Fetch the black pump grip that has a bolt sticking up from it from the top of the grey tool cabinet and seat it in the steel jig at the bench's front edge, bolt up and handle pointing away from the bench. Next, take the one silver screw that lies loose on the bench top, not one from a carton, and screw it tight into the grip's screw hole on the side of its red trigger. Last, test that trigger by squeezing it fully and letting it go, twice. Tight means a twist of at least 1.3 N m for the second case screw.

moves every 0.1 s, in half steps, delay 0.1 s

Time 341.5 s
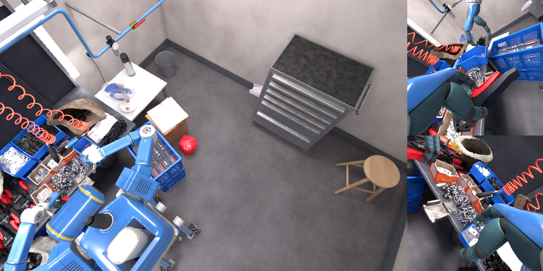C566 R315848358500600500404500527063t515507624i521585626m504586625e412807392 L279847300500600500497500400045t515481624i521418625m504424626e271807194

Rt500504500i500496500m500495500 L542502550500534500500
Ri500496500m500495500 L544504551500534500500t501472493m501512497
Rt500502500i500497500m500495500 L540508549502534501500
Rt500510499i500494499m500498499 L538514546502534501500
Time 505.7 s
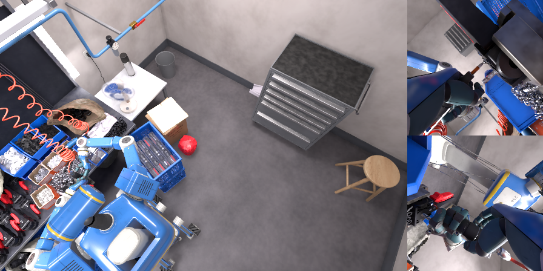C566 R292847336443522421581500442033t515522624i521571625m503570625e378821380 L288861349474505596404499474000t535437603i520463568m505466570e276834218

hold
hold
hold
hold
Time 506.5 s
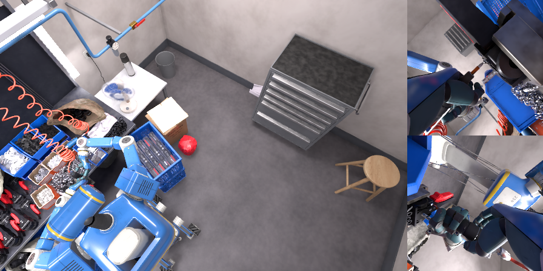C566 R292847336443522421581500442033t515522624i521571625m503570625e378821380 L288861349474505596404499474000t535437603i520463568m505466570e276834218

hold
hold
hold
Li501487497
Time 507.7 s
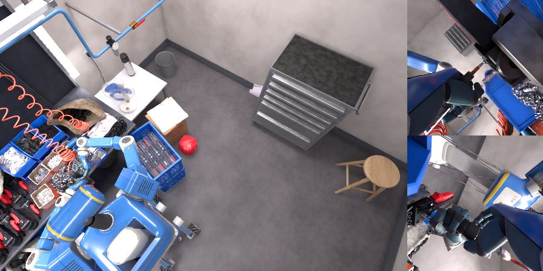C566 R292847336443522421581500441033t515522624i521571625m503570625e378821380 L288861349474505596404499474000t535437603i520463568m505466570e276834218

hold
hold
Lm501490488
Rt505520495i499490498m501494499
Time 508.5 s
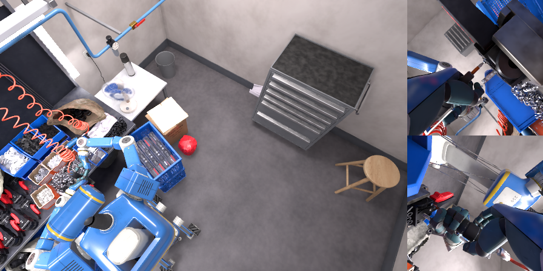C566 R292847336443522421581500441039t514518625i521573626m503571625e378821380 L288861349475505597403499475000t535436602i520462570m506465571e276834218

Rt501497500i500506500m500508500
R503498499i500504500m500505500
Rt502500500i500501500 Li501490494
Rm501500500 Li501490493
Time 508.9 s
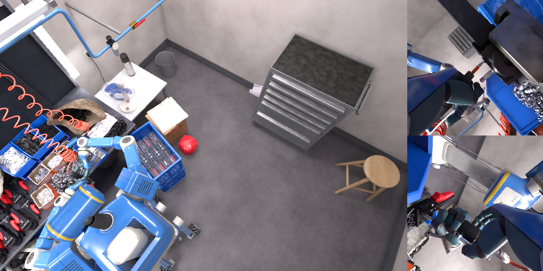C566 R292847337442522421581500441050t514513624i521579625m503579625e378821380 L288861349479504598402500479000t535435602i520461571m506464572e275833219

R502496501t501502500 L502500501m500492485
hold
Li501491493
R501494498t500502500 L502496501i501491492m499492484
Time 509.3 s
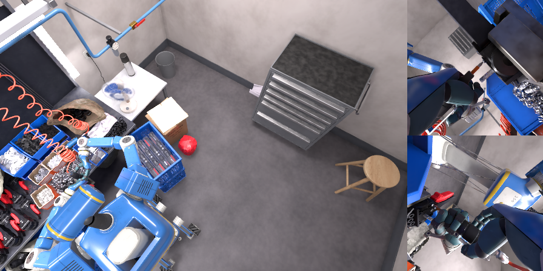C566 R292847337442522421581500441050t516514624i521578625m504579625e378821380 L288861349479504598402500479000t535435602i520461571m506464572e275833219

R501484498t500503500 L502488501
R501476498 L502478501
R503474499 L504468500m499492484
R504474498 L505468499i500491492m499492483
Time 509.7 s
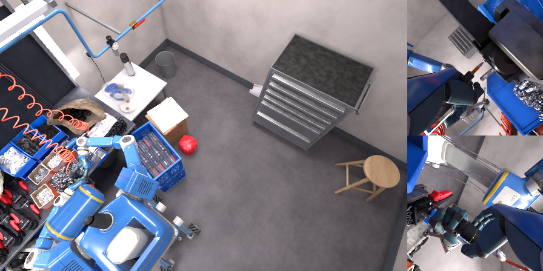C566 R292845337442522421581500441049t516515624i521578625m504579625e379820381 L288860350479503598402500479000t535436602i521461570m506465571e275833219

Rt499502500
R504492498
Li500491491
hold
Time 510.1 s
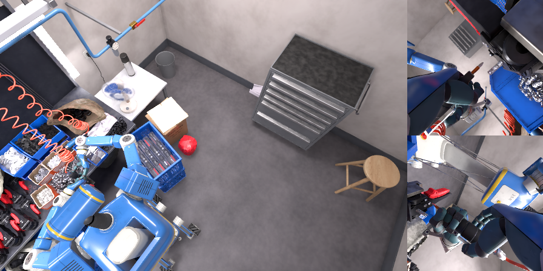C566 R292842337442522421581500441048t515516624i521578625m504579625e379819382 L288857350479502598402500479000t535436602i520462570m505465571e275832218

hold
R504498498 Li500491491
L501492498m500492483
L501492498
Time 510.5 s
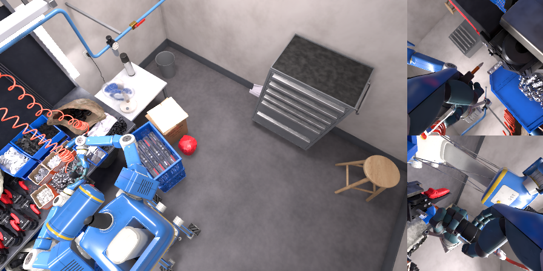C566 R292842337442522421581500441048t515516624i521578625m504579625e379819382 L288857350479502598402500479000t535436602i520462569m505466570e275832218

Rt500501500
Li500491491
hold
Rt501501500
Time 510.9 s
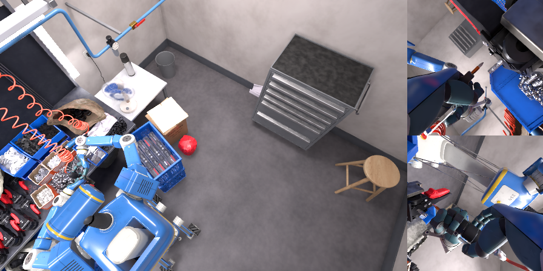C566 R292842337442522421581500441048t514516624i521578625m504579625e379819382 L288856350479502598402500479000t535436602i520462569m506466570e275831218

Li500492490
hold
hold
L504494498
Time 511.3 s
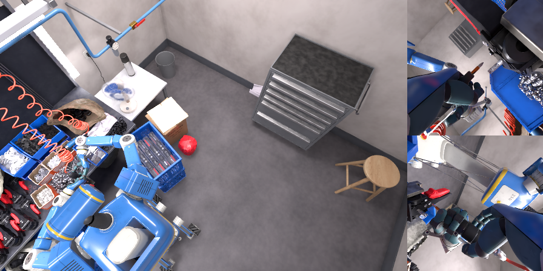C566 R292842337442522421581500441048t515515624i521578625m504579625e379819382 L288856350479502598402500479000t535436603i520463568m506466570e275831218

hold
hold
Lm499491484
hold
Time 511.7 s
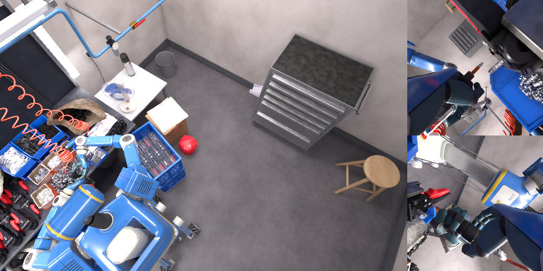C566 R292842337442522421581500441048t515516624i521578625m504579625e379819382 L288856350479502598402500479000t535436603i520463568m506466570e275831218

hold
Li499491491
hold
hold
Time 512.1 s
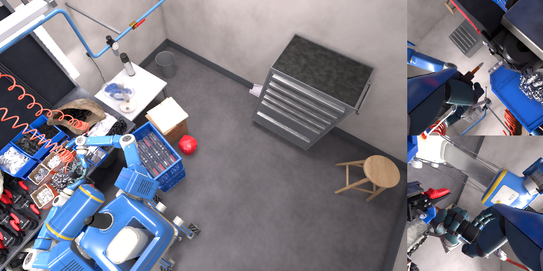C566 R292842337442522421581500441048t515516624i521578625m504579625e379819382 L288856350479502598402500479000t535436603i520463568m505466570e275831218

Rt501500500 Lm500491485
Rt500499500
hold
hold
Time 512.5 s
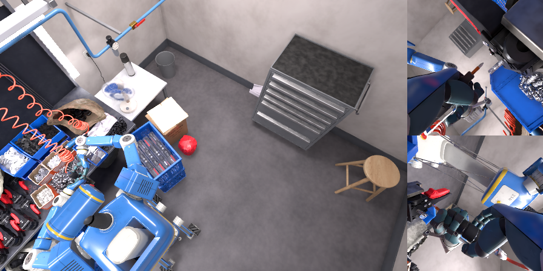C566 R292842337442522421581500441048t515516625i521578625m504579625e379819382 L288856350479502598402500479000t535436603i519463568m505466570e275831218

hold
Li500491490
hold
hold
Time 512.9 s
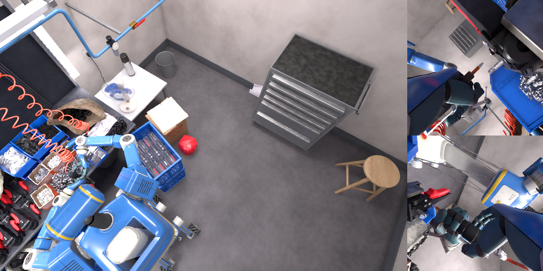C566 R292842337442522421581500441048t515515624i521578625m504579625e379819382 L288856350479502598402500479000t535436603i519463568m505466570e275831218

hold
Li501491491
hold
hold
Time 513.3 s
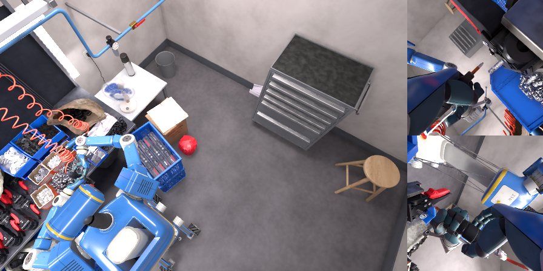C566 R292842337442522421581500441048t515515624i521578625m504579625e379819382 L288856350479502598402500479000t535436603i520463568m505466570e275831218

hold
hold
hold
hold
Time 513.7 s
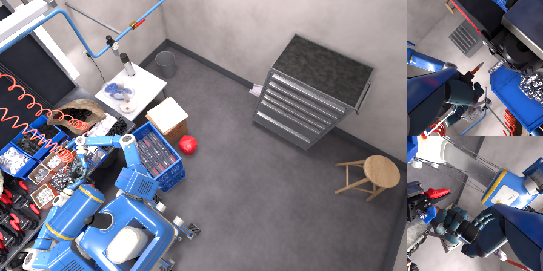C566 R292842337442522421581500441049t515515624i521578625m504579625e379819382 L288856350479502598402500479000t535436603i520463568m505466570e275831218

hold
hold
hold
Li500491491m500491486
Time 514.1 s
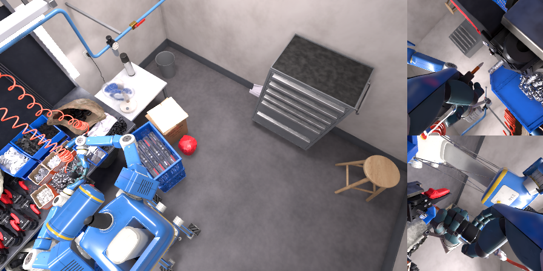C566 R292842337442522421581500441049t515515624i521578625m504579625e379819382 L288856350479502598402500479000t535436603i520463568m505466570e275831218

hold
hold
hold
hold
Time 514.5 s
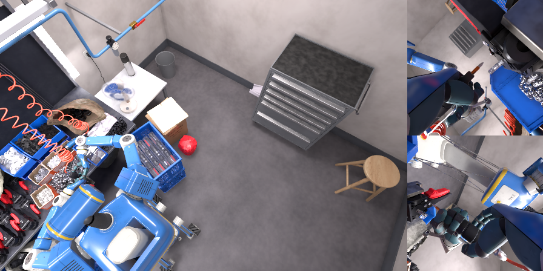C566 R292842337442522421581500441049t515515624i521578625m504579625e379819382 L288856350479502598402500479000t535436603i520463568m506466570e275831218

hold
hold
hold
hold
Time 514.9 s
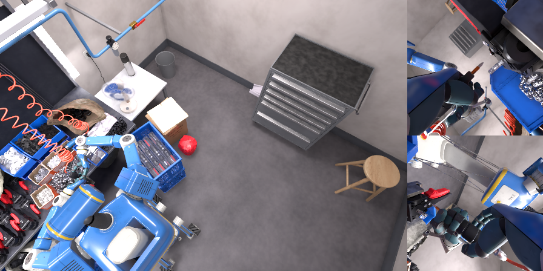C566 R292842337442522421581500441049t515515624i521578625m504579625e379819382 L288856350479502598402500479000t535436603i520463568m506466570e275831218

hold
hold
hold
hold
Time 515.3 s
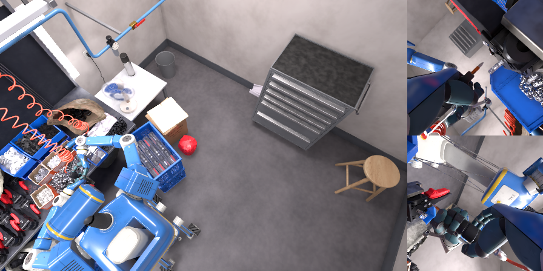C566 R292842337442522421581500441049t515515624i521578625m504579625e379819382 L288856350479502598402500479000t535436603i520463568m506466570e275831218

Li499491490
hold
hold
hold
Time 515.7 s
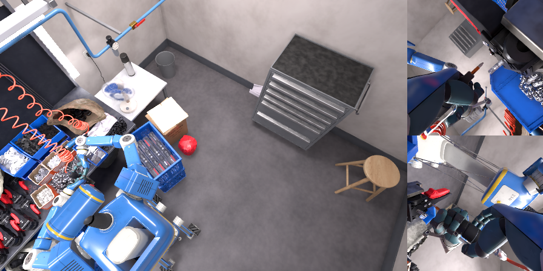C566 R292842337442522421581500441049t515515624i521578625m504579625e379819382 L288856350479502598402500479000t535436603i520463568m506466570e275831218

hold
hold
hold
Li500491490
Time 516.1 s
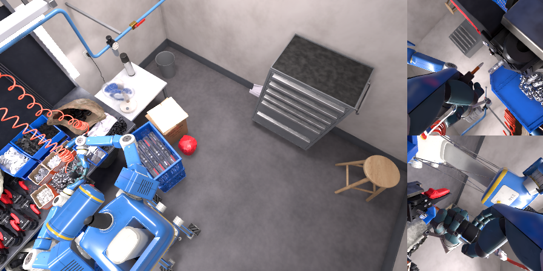C566 R292842337442522421581500441049t515515624i521578625m504579625e379819382 L288856350479502598402500479000t535436603i519463568m505466570e275831218

hold
hold
hold
hold
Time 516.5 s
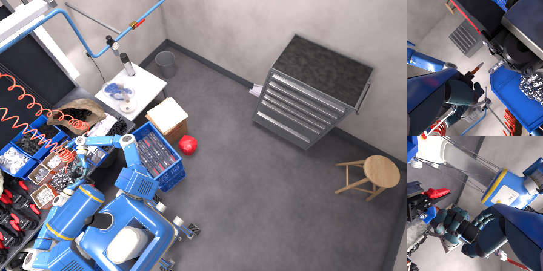C566 R292842337442522421581500441049t515515624i521578625m504579625e379819382 L288856350479502598402500479000t535436603i520463568m505466570e275831218

hold
hold
Li501491491
hold
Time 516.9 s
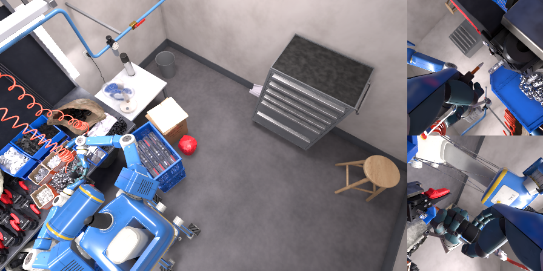C566 R292842337442522421581500441049t515515624i521578625m504579625e379819382 L288856350479502598402500479000t535436603i520463568m505466570e275831218

hold
Lm499491486
hold
hold
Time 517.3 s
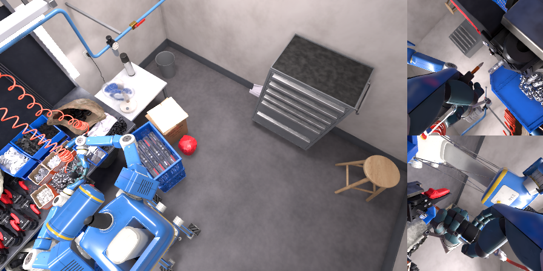C566 R292842337442522421581500441049t515515624i521578625m504579625e379819382 L288856350479502598402500479000t535436603i520463568m506466570e275831218

R502494497t500501500i500499500m500499500
R500486496506498494500t500504500i500498500
R499478497512496488500t500508499i500496500m500498500
R498476496514494485500t500502500i500499500m500499500
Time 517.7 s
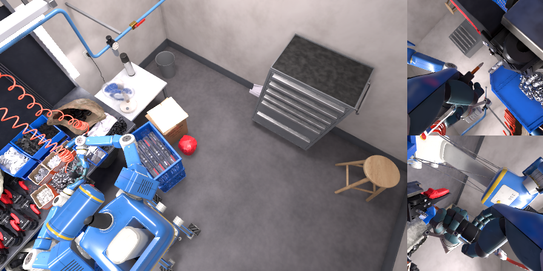C566 R292841337443524421581499441047t515516625i521577625m504578625e378818382 L288856350479502598402500479000t535436603i520463568m505466570e275831218

R499476495513494487500t499499500i500501500
R500482496t499498500 Lm500491486
R504492498504500498500
R504496498
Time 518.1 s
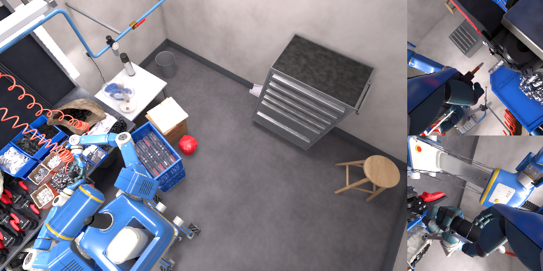C566 R291838336448535422583497444046t515516624i521577625m504577625e375813382 L288856350479502598402500479000t535436603i520463568m505466570e275831218

Rt500505500i500495500m500496500 Li500491490
hold
Rt500501500m500496500
Ri500501500m500496500
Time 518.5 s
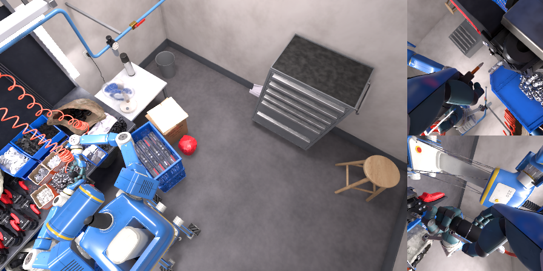C566 R291838336448536422582497444042t515517625i521575625m504574625e375813382 L288856350479502598402500479000t535436603i520463568m505466570e275831218

Rm500496500
Rt500502500i500499500m500501500
Rt501510498i500493499m500499499
Rt501518497i500488498m500496499
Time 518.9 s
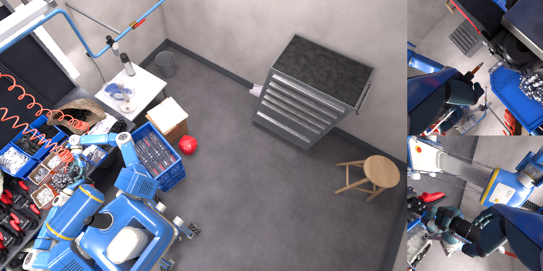C566 R291838336448536422582497444043t515516625i521575625m504572625e375813382 L288856350479502598402500479000t535436603i520463568m505466570e275831218

Rt502522495i500486497m500493498
hold
Rt501521495i499486497m500493498
Ri499486497
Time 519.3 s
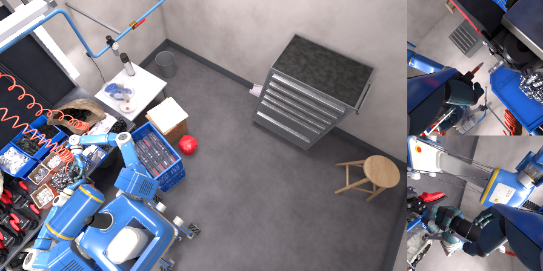C566 R291838336448536422582497444038t515519624i521573625m504572625e375813382 L288856350479502598402500479000t535436603i520463568m505466570e275831218

Rt501520496
hold
hold
hold
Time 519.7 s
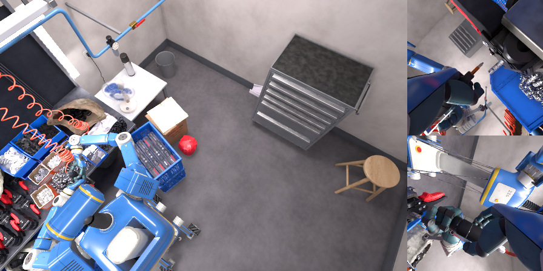C566 R291838336448536422582497444038t515519624i521573625m504572625e375813382 L288856350479502598402500479000t535436603i520463568m505466570e275831218

hold
hold
hold
hold
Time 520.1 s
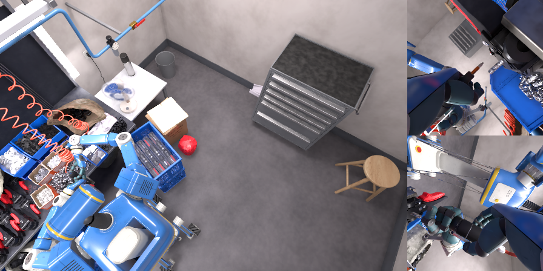C566 R291838336448536422582497443038t515519624i521573625m504572625e375813382 L288856350479502598402500479000t535436603i520463568m505466570e274831218

hold
Li499491490
hold
hold
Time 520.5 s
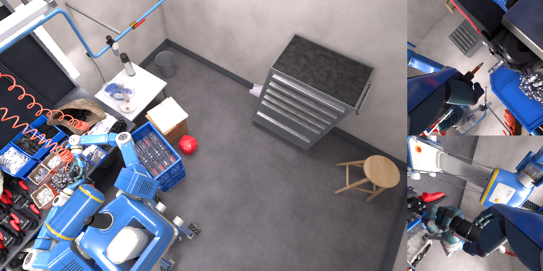C566 R291838336448536422582497443038t515520624i521573625m504572625e375813382 L288856350479502598402500479000t535436603i520463568m505466570e274831218

hold
hold
Li500491491
hold
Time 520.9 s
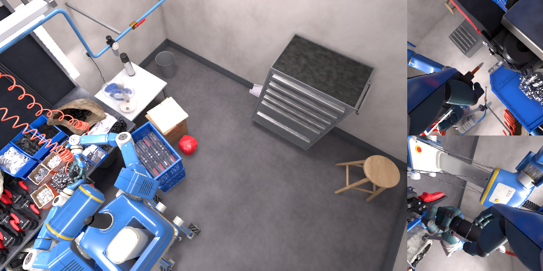C566 R291838336448536422582497443038t515520624i521573625m504572625e375813382 L288856350479502598402500479000t535436603i519463568m505466570e274831218

hold
hold
Lm501491485
Li501491491
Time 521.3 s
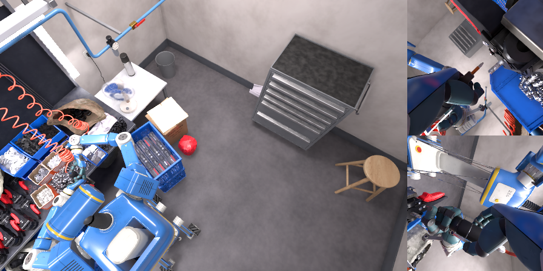C566 R291838336448536422582497443038t515520624i521573625m504572625e375813382 L288856350479502598402500479000t535436603i519463568m505466570e274831218

hold
hold
hold
Lm500491485
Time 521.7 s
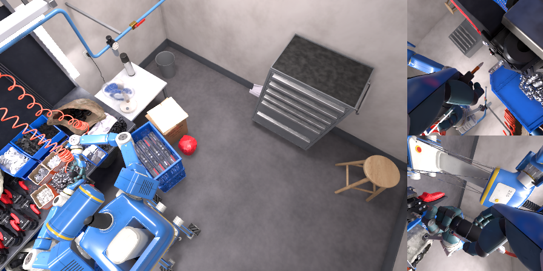C566 R291838336448536422582497443038t515519624i521573625m504572625e375813382 L288856350479502598402500479000t535436603i520463568m506466570e274831218

hold
hold
hold
Lm499491485
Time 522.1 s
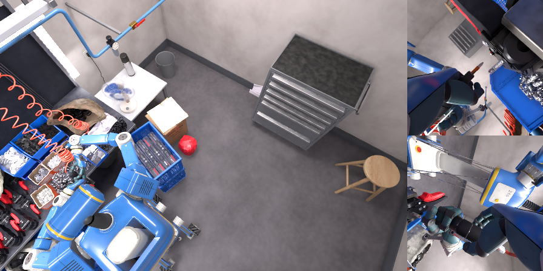C566 R291838336448536422582497443038t515519624i521573625m504572625e375813382 L288856350479502598402500479000t535436603i520463568m506466570e274831218

hold
hold
hold
hold
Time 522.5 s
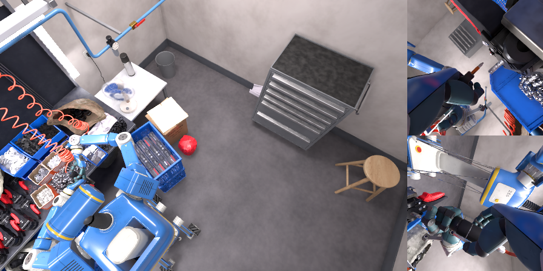C566 R291838336448536422582497443038t515519624i521573625m504572625e375813382 L288856350479502598402500479000t535436603i520463568m505466570e274831218

Li500491490
hold
hold
hold
